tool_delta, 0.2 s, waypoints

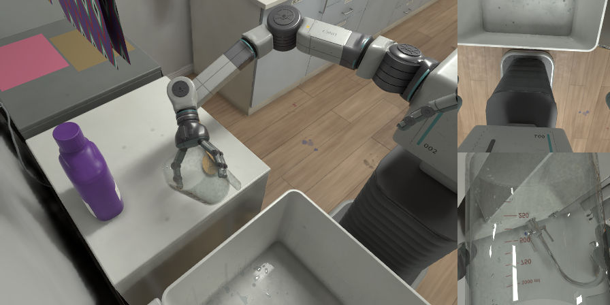R -49 670 447, 23 43 -87, 89 -45 1, 105, tips 0 -61 146, 12 61 147, -12 62 147. L 360 369 309, 0 100 0, -65 0 76, 126, tips 0 75 145, 12 -74 147, -12 -74 147. Camera 805, 3 78 62, 100 -4 0

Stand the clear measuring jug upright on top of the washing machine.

R501424437514489470486t500523503i500478501m500477502 L500500499500500500500
